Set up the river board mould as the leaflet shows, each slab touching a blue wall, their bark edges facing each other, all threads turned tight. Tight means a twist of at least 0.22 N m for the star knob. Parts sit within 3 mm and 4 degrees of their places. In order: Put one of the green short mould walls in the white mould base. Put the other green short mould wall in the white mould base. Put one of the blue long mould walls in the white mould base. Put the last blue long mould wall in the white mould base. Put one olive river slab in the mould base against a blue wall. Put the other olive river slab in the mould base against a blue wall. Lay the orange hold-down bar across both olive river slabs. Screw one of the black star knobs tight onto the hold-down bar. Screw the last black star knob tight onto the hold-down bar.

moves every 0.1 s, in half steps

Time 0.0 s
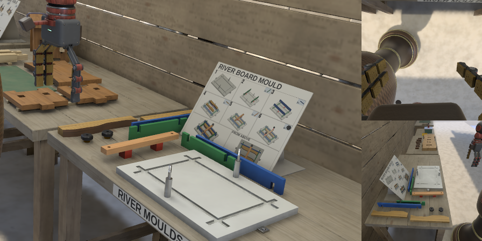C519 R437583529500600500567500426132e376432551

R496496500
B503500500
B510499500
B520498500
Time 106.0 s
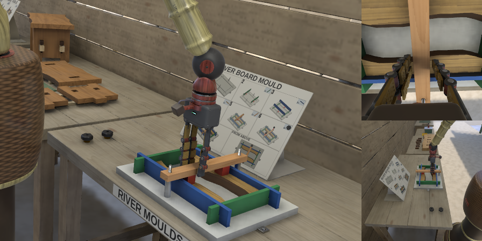C519 R524630552499600500563500422043e459479563

R496472500
R492448507
R485434515500496500500
R468440534500490500500
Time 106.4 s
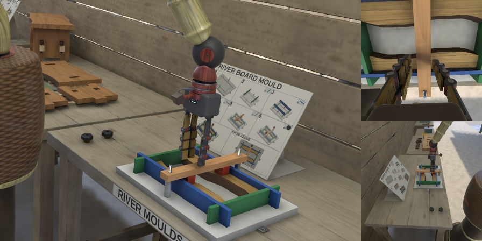C519 R522621554499600500564500423043e455472565

R454458555500486500511
R443482572500484500500
R438500581500482500500
R432510583500480502500
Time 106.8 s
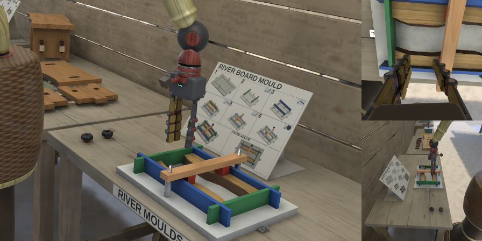C519 R513616566500600499571499429046e449464573

R434512583502480502500
R434512583502480500500
R432512585502480500500
R430510585502480500500
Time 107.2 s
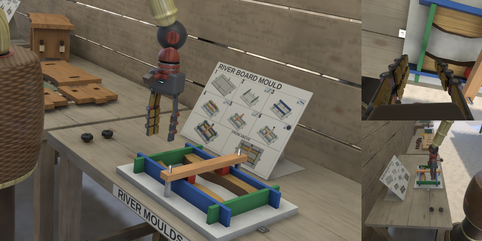C519 R498620586500600499582500442054e444462583

R432510583502480500500
R432512583502480502500
R434512585502480502500
R434512585502480500500
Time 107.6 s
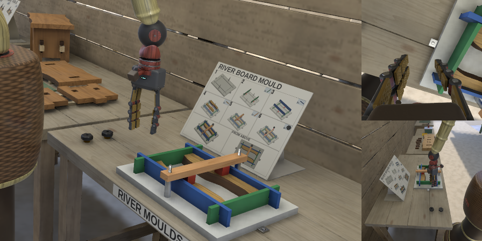C519 R484623604500600499589500455054e440461595

R432512583502482500500
R434512583502482500500
R432512583502480502500
R434512585502480500500
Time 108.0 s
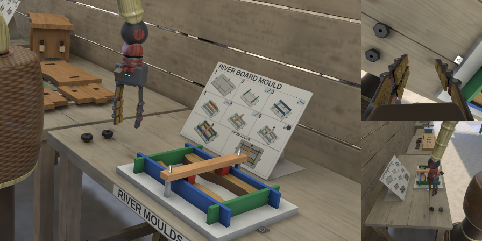C519 R471627622500600499595500468054e434461607

R436512585502480500500
R436512581502480502500
R441512572502482502500
R456508555502488502500
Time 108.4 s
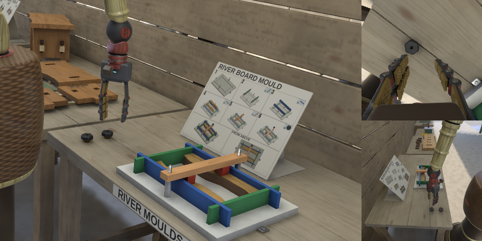C519 R458630640500600499598500482054e428463620

R470504536502492500500
R487500517502496500500
hold
R502496498
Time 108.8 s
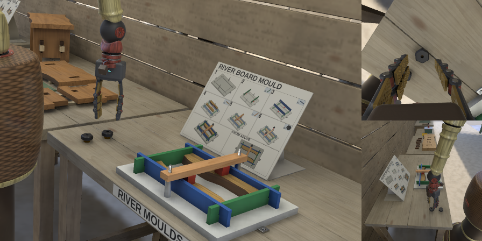C519 R454631645501600500599499486054e426463623

hold
hold
hold
R500498498
R502498496
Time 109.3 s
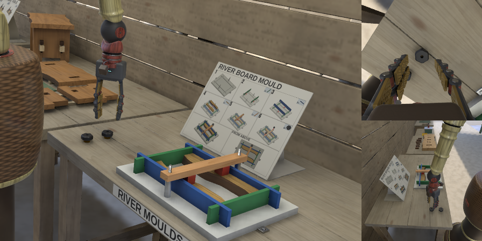C519 R454631645500600500599500486054e426463623

hold
hold
hold
R498510498
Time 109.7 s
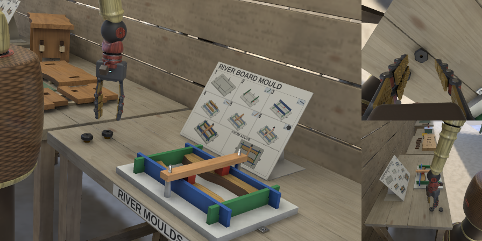C519 R454631645500600500599500485054e426464623

R498524498
R498538498
R500546500
R498548498
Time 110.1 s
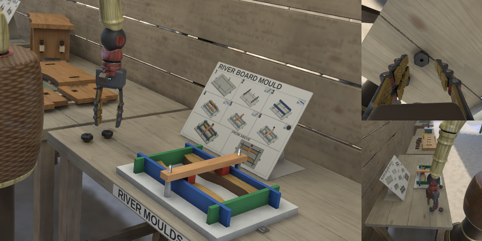C519 R454639645500600500599500485054e429470626

R498542496502498500485
R498530496
R498518498500500500500
hold
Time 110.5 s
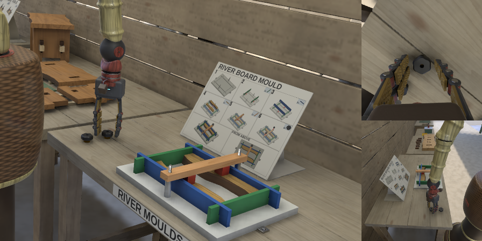C519 R454646645500600500599500486053e432476628

hold
R500496498
R500498496500500500486
hold
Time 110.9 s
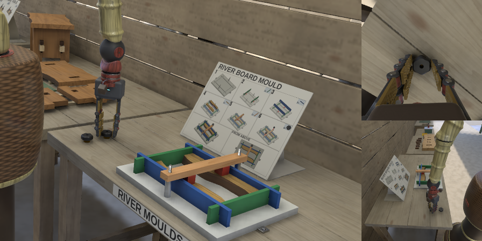C519 R454647645500600500599500486038e432477628

R500498498
hold
hold
hold
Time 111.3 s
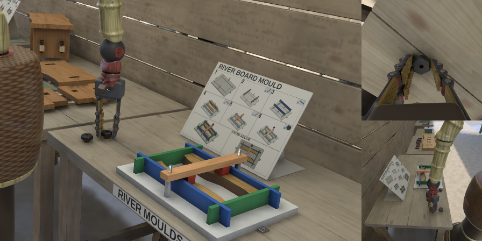C519 R454647645500600500599500486037e432477628

hold
hold
R500486498
R502470498
R508448493502498500500
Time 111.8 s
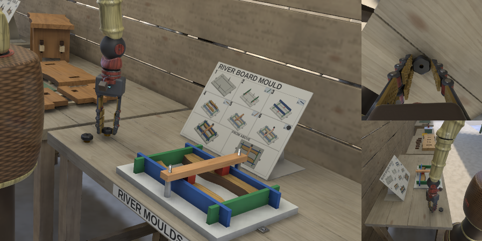C519 R454643645500600500599500486037e432474628

R517432485502494500500
R538434473500488500500
R559446462498482502500
R577464452498476502500
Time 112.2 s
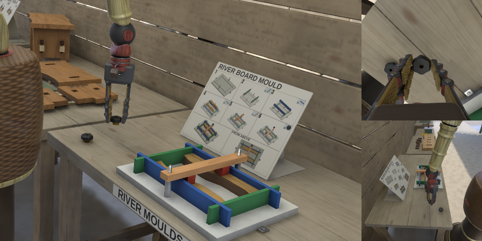C519 R463630639499600501600501497037e431465619

R587476448500472500500
R590482443500472498500
R588482442500472498500
R588482442498470498500
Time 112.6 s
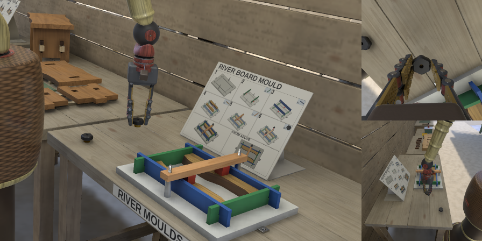C519 R482627627499600501598501518037e438464609

R588482444498470498500
R588484446498472498500
R588484446500472498500
R586484444500470498500
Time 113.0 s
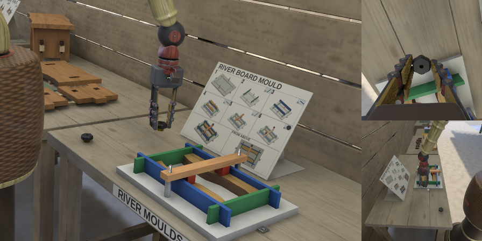C519 R501624615499600501592501538037e446466601

R586482444500470498500
R586482446498472498500
R586482446498472498500
R586482446500472498500
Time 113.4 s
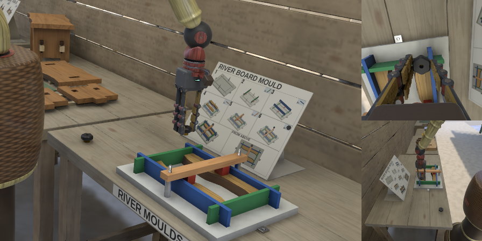C519 R520620603499600500582501557037e453470593

R586482446500472498500
R586482446500472498500
R586482446500470498500
R586482446500470498500
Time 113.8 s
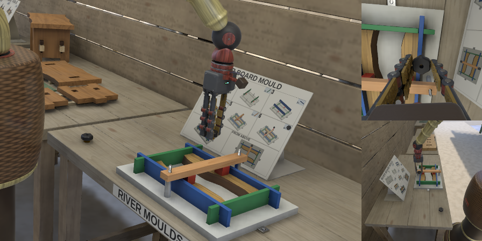C519 R539617591499600501568500574037e461477586

R584484446500472498500
R579488450500474498500
R567492457500478498500
R546498469498484496500
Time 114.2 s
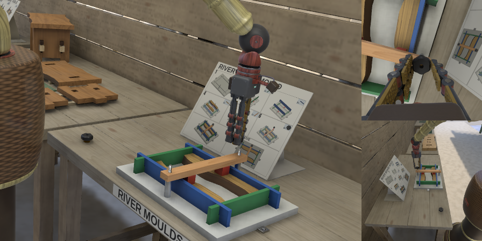C519 R554616581499600501555500584037e468486580

R525502482498492496500
R506502496500496498500
R500496500
R498494500
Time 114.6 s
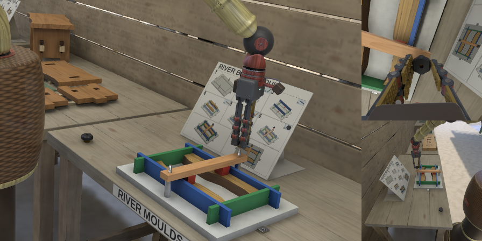C519 R558617579500600500551500586037e470489579

hold
hold
hold
R494494502
hold
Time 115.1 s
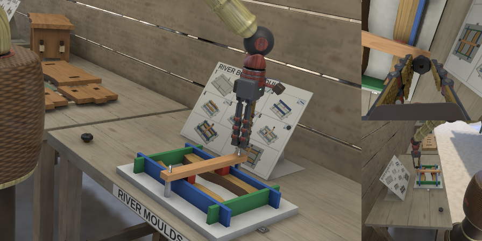C519 R558617579500600500551500586037e470489579

hold
hold
hold
R496496500
R494496500
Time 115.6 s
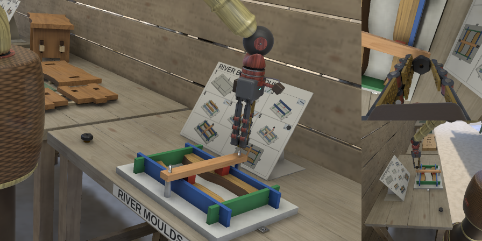C519 R558617579500600500551500586037e470489579

R494500500498500498500
R496502500
R496506500
R496506500
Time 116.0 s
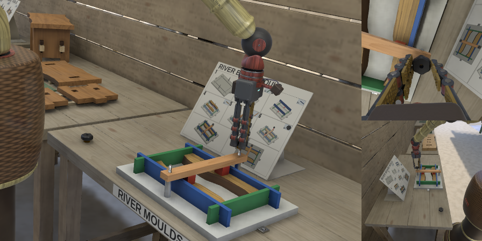C519 R557618579500600499551500586037e470489579

R496506500
R496506500
R496506500
R496506500
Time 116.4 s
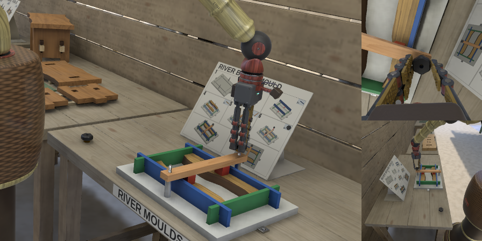C519 R557620579500600499551500586037e470490579

R496506500
R496508500
R496506500
R496506500
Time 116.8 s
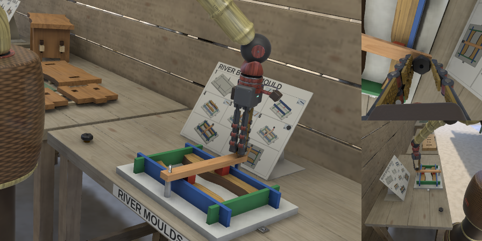C519 R557622579500600499551500586037e471492579

R496496500
hold
hold
hold
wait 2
